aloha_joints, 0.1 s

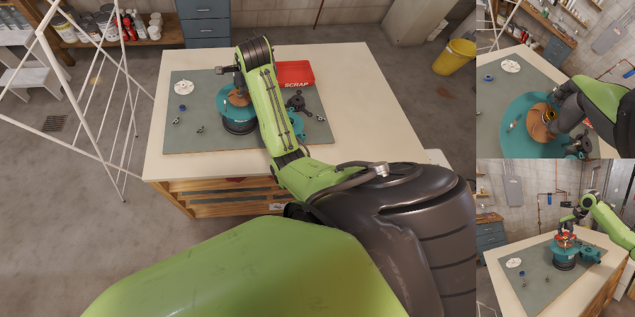R joints 27 11 106 -95 16, 587 -245 200, 3 -1 -100, 95 -30 4, 37, tips 15 21 124, 23 73 125, 6 74 125, -10 40 66. Torso joints 820. Base. Head -24 63. Camera 108 -26 695, 41 -18 -89, -40 -92 0
[0.474, 0.194, 1.847, -1.666, 0.273, 0.39, 0.015, 0.021, 0.124, 0.023, 0.073, 0.125, 0.006, 0.074, 0.125, -0.010, 0.040, 0.066, 0.820, 0.000, 0.000, 0.000, -0.414, 1.101]

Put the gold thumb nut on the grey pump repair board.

[0.458, 0.193, 1.841, -1.643, 0.275, 0.32, 0.015, 0.025, 0.124, 0.023, 0.069, 0.125, 0.006, 0.069, 0.125, -0.010, 0.040, 0.065, 0.820, 0.000, 0.000, -0.001, -0.414, 1.101]
